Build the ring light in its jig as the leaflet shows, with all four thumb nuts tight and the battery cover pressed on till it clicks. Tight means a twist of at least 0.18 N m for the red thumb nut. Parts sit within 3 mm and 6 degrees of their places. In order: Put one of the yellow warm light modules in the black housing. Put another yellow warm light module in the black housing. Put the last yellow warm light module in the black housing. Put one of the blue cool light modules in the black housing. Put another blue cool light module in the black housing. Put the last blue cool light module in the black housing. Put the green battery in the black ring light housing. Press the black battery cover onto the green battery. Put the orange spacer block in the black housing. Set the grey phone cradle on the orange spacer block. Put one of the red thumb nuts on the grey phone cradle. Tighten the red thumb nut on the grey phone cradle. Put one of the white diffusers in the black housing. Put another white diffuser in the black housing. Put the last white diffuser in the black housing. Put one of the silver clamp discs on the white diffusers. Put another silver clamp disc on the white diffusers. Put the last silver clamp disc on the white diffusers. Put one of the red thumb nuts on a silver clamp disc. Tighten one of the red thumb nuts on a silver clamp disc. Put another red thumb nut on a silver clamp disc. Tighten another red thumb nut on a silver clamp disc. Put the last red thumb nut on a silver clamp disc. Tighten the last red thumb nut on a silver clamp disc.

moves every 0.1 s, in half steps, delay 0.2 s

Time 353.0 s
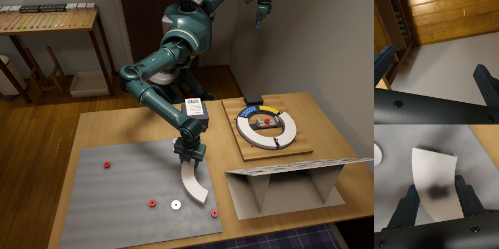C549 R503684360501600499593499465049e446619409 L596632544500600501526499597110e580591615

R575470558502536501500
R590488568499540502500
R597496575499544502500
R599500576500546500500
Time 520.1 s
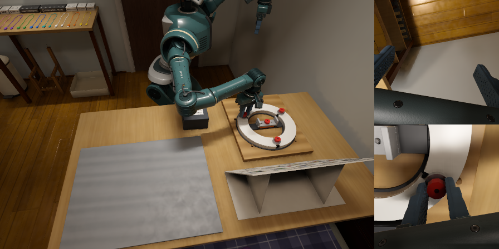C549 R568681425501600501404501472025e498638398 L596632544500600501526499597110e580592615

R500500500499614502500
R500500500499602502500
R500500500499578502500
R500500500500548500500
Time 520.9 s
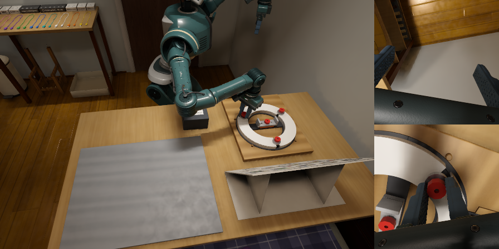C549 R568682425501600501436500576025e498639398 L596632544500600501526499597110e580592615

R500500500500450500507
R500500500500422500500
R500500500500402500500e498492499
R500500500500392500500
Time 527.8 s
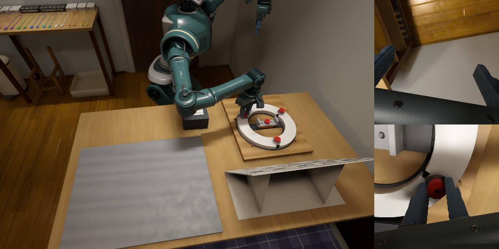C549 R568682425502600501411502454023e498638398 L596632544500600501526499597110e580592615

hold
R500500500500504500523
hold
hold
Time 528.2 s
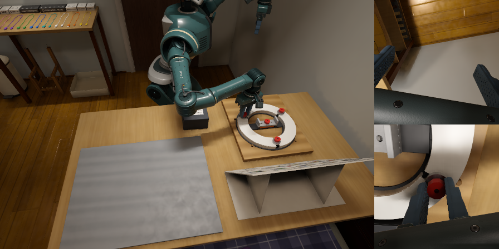C549 R568682425502600501410502457023e498638398 L596632544500600501526499597110e580592615

hold
hold
hold
hold
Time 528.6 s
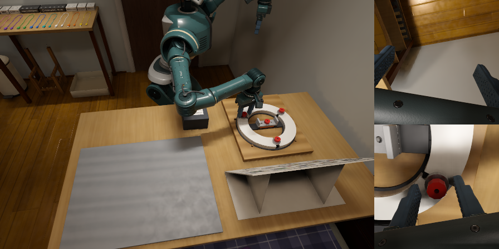C549 R568682425502600501409502459046e498638398 L596632544500600501526499597110e580592615

hold
R500498500
R500490500
R500478500
R496452502
R491426506
R472414518
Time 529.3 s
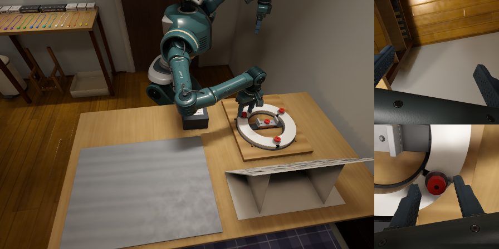C549 R568678425501600501409502459046e498637398 L596632544500600501526499597110e580592615

R452412531
R438414539501500503500e484466495
R434426541e482464496
R450450530e486478496
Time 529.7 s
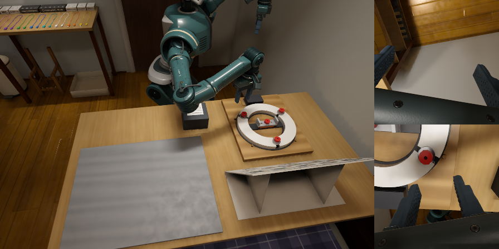C549 R560659430502600501409502459046e498633397 L596632544500600501526499597110e580592615

R473476516e496490500
R490492508e499498502
Re500500500
R500500500
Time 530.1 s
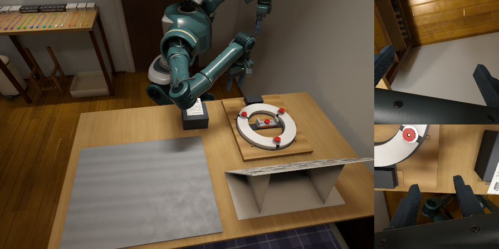C549 R551649436501600501409501458046e495627397 L596632544500600501526499597110e580591615

hold
hold
hold
hold
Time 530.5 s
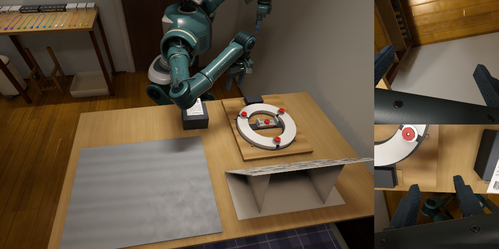C549 R551649436500600501409501458046e495627397 L596632544500600501526499597110e580591615

hold
hold
hold
hold
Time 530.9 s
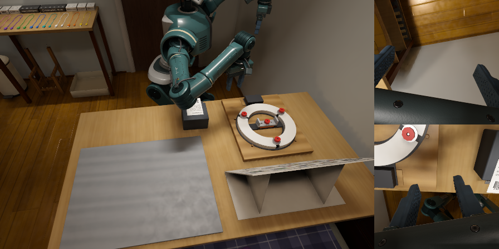C549 R551649436500600501409501458046e495627397 L596632544500600501526499597110e580591615

done
